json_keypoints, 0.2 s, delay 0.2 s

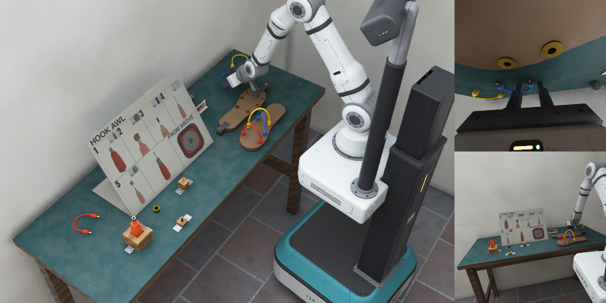R 630 46 20, 67 -4 -74, 7 100 1, 30. Base. Camera -571 1290 1486, 48 -49 -73, -73 -69 -2
{"arm": {"points": [549.1, 50.9, 108.9, 628.0, 21.2, 20.0, 631.3, 71.0, 20.2]}, "base": [0.0, 0.0, 0.000]}

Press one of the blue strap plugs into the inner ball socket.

{"arm": {"points": [548.1, 50.7, 102.9, 628.4, 35.9, 14.4, 629.7, 55.9, 14.5]}}
